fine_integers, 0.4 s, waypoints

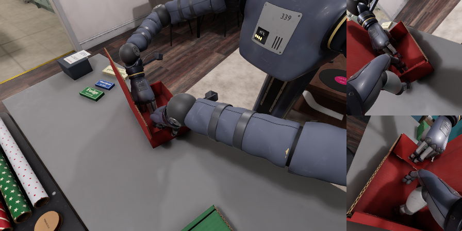R 520 -137 17, 1 1 -100, 8 100 1, 73, tips 15 4 124, 24 91 125, 6 92 125, -10 40 66, -21 39 59. L 505 13 47, 0 3 -100, -6 100 3, 27, tips 15 -30 123, 24 -71 125, 7 -73 125, -10 -41 62, -21 -40 56. Base. Camera 644 337 526, -28 -59 -75, -88 47 -5
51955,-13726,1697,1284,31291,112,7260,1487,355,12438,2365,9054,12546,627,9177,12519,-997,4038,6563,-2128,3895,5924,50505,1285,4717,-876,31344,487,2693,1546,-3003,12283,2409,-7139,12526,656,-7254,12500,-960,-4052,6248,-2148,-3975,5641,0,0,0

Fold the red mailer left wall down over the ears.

52097,-13722,1618,1272,31303,130,7015,1490,547,12443,2376,9050,12532,826,8967,12609,-1000,4039,6579,-2079,3900,5877,50677,1287,4561,-866,31357,478,2283,1525,-2963,12328,2351,-6723,12458,641,-6904,12408,-962,-4028,6331,-2124,-3972,5676,-1,0,2
